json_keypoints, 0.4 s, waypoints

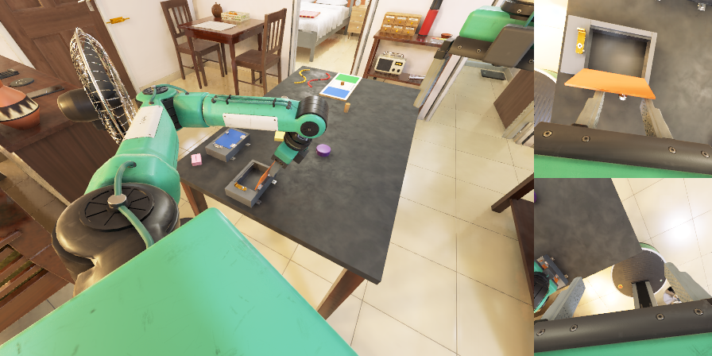R 530 71 382, 0 0 -100, 0 -100 0, 110. L 458 382 101, -10 38 -92, 96 27 1, 50. Camera 110 60 552, 47 50 -73, 73 -69 0
{"right": {"points": [530.2, 70.9, 501.8, 530.0, 135.8, 381.7, 529.9, 5.8, 381.9]}, "left": {"points": [469.4, 336.8, 212.0, 491.4, 391.3, 101.7, 424.0, 372.5, 101.2]}}

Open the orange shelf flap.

{"right": {"points": [530.2, 70.8, 501.7, 530.1, 135.8, 381.7, 530.0, 5.8, 381.7]}, "left": {"points": [475.6, 315.0, 247.5, 522.2, 376.5, 137.7, 406.4, 344.3, 136.4]}}
